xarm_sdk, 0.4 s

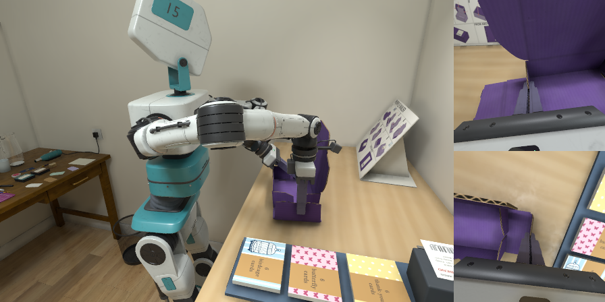R 476 -185 51, 0 0 -100, -1 -100 0, 2. L 498 99 20, 78 -1 -63, -1 -100 0, 3. Base. Camera 383 -880 498, -17 92 -35, 99 16 -4
right.set_servo_cartesian([475.6, -185.2, 51.1, -180.0, -0.3, -0.6])
right.set_gripper_position(13)
left.set_servo_cartesian([497.9, 99.3, 19.5, 179.7, -50.8, -0.2])
left.set_gripper_position(17)
base.move(0.0, 0.0, 0.0)

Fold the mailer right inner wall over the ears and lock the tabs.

right.set_servo_cartesian([477.6, -165.2, 89.0, -181.9, 0.1, -0.6])
right.set_gripper_position(9)
left.set_servo_cartesian([496.5, 101.8, 2.7, 179.9, -49.8, -0.2])
left.set_gripper_position(0)
base.move(0.0, -0.1, 0.0)
